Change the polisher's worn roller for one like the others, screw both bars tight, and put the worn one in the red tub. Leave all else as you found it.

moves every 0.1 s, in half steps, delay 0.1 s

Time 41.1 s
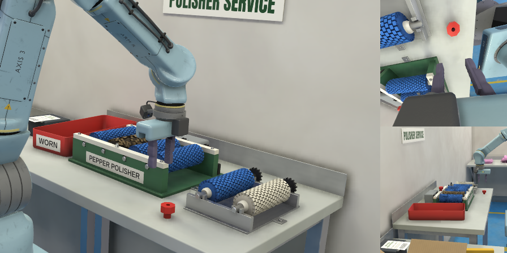C513 R489578504500600500434500425038e433486460

R436498600
R436500600
R438500599
R437502602e546514526
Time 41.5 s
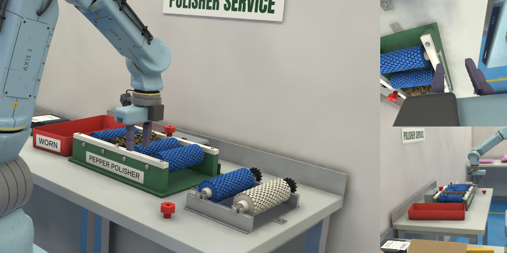C513 R475578526500600500434500425038e436486466

R439502598
R444502591
R457512566
R476522537
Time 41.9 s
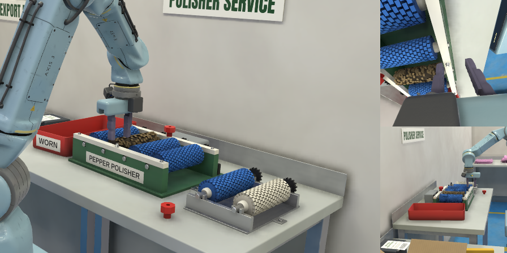C513 R462579544500600500434500425038e445490474

R492518515
hold
hold
hold
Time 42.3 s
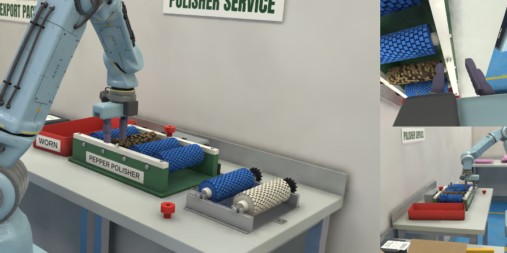C513 R461582546500600500434500425038e447491476

hold
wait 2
R500516500
R502532499
R502532499e525510507
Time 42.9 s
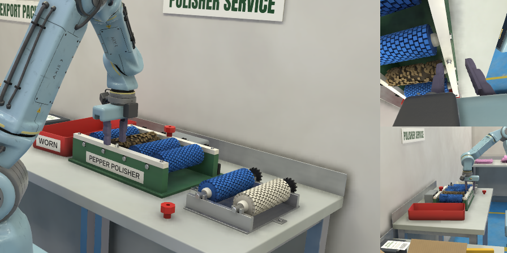C513 R461585546500600500434500425038e449491477

R497524497
hold
R499504498
hold
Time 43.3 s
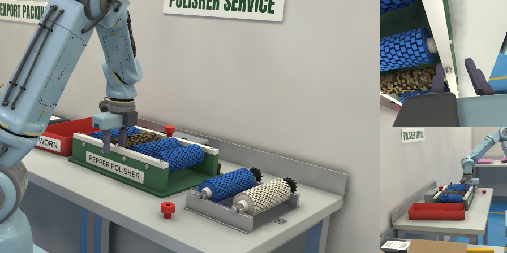C513 R461588546500600500434500425038e451492478

hold
R500500500500500500462
hold
hold
hold
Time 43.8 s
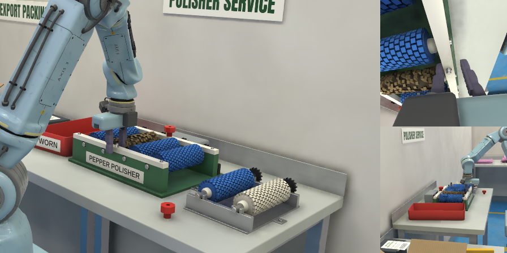C513 R461588546500600500434500425018e451492478

hold
hold
R500498500
R500486500
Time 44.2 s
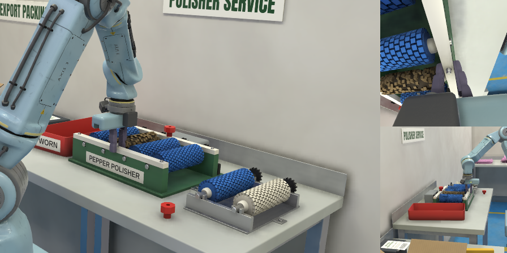C513 R461588546500600500434500425017e451492478

R500472500
R498466501
R496464495
R479462476
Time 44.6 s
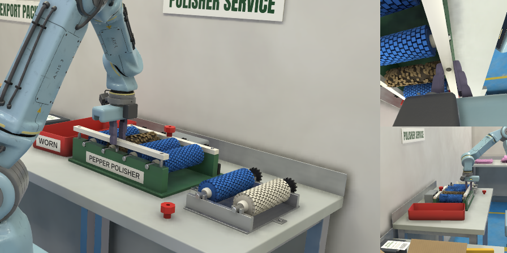C513 R461581546500600500434500425017e446490476

R459470456
R451516447e431480478
R455564451498500501500
R472592468
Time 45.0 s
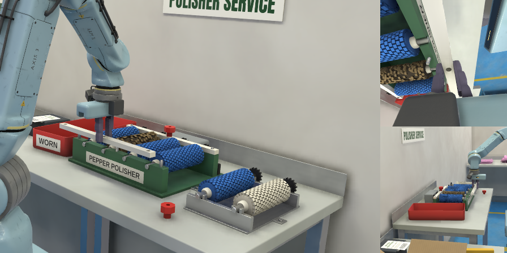C513 R452584535500600500434500425017e433486471

R488598486
R497584497
R497558500
R499538498
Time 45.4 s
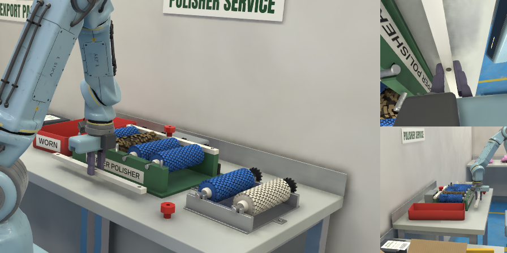C513 R450603533500600500434500425017e447491479

R502524499
R500510500
hold
hold
R500504500500500500523
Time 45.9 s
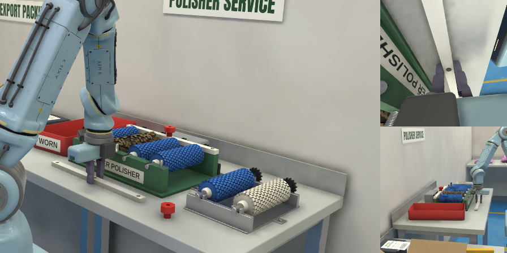C513 R450605533500600500434500425017e448492481

hold
hold
hold
hold
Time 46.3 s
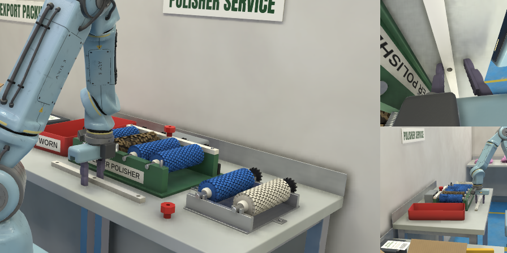C513 R450606533500600500434500425040e449492481

hold
R501492502e501500492
R504472505
R505440506
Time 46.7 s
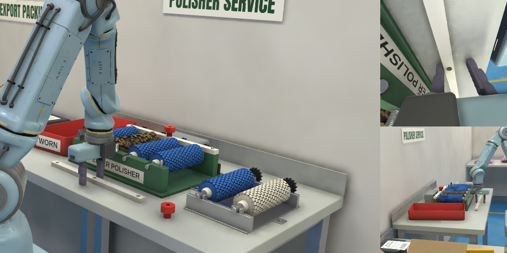C513 R450603534500600500434500425040e448491479

R504408505
R509394511500502500500e419472459
R526392530500508500500e452486478
R546408553500512500500
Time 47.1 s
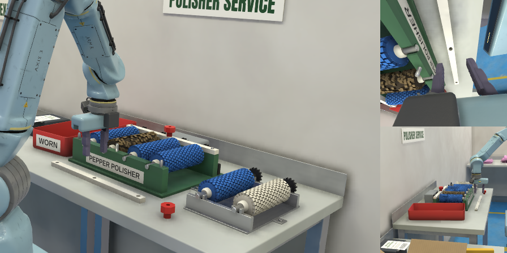C513 R453581537500600500432500427040e434486471

R566440573500516500500
R579470585500520500500
R587488591500520500500e606548559
R588492596500522500500e597556569
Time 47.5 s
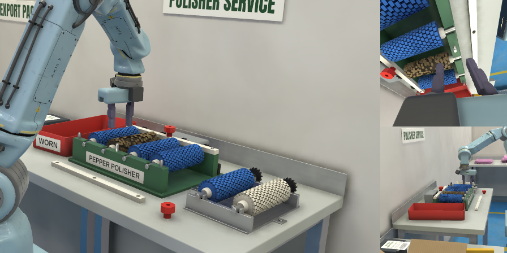C513 R469572555500600500423500436040e452493480

R590496594500522500500e578558575
R588496596502522499500e565560581
R586498590502522499500e552562582
R577504579502518499500e540562579
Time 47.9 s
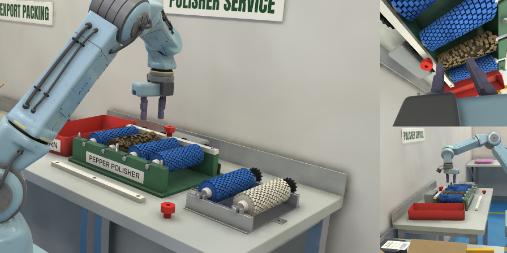C513 R488571575500600500413500450040e467506497

R551518553502512499500e527548556
R526526527
R510518512502502499500
hold
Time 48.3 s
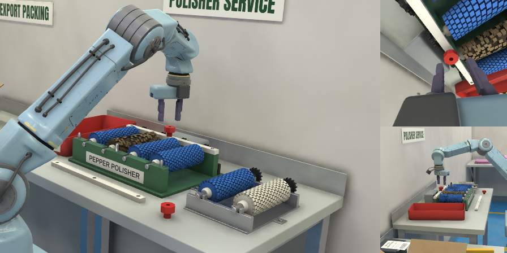C513 R496575583500600500411500455040e471514505

hold
hold
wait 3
R500518500
R502534499
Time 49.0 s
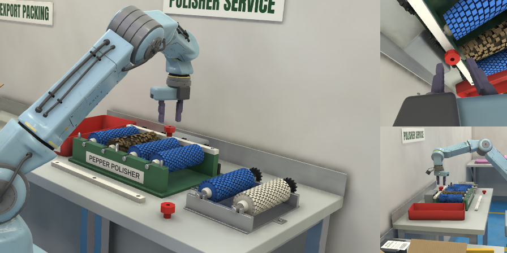C513 R495577583500600500411500455040e471514505

R500534500
R496524498
R496514498
hold
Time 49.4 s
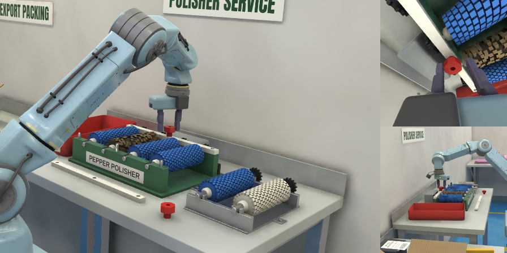C513 R495582583500600500411500455040e472515505

hold
hold
R500500500498500501460
hold
hold
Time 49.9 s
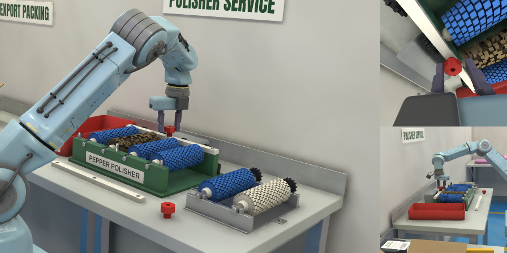C513 R495583583500600500411499455031e472515506

hold
hold
hold
R500500503502484499500
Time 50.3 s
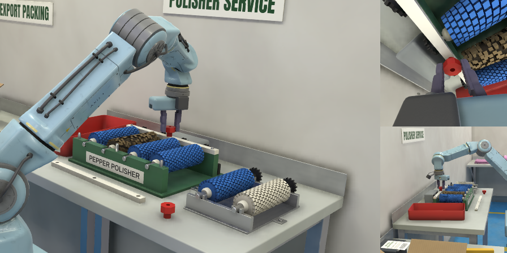C513 R495583582500600500411499455030e472515506

R498500507502452499500
R495500510502424499500e513510499
R492500509502406499500e517512498
R488500508502398499500e514510498
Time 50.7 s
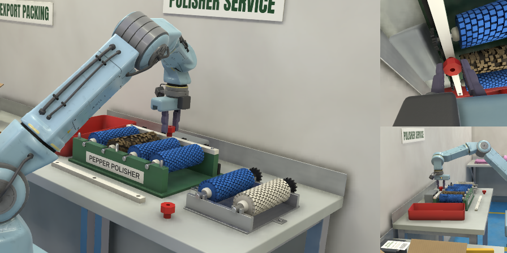C513 R494583584499600500444499417030e475517506

R487500506502394499500e512508495
R486500502502394499500e510508494
R486500499502394499500e511506491
R486500496502394499500e511504488
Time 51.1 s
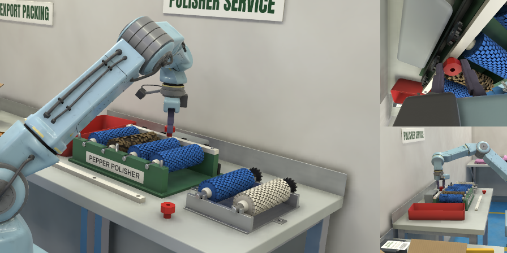C513 R491583585500600499522499402030e477519505

R488500492502396499500e512502487
R488500489502394499500e512502484
R491500487502396499500e512502484
R494500487500398500500e514506483
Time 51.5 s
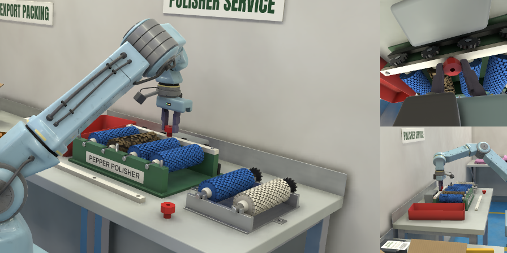C513 R488582583500600500585500448030e480520502

R495500485500400500500e520510483
R500500484500400500500e518510481
R503500485500402500500e514506483
R504500486500404500500e511504485
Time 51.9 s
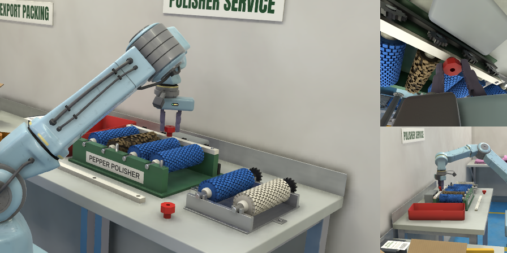C513 R488582580500600500598500521030e483522499

R507500486500404500500e512506487
R509500486500404500500e512508487
R511500488499406498500e511506488
R513500491500404497500e511508491
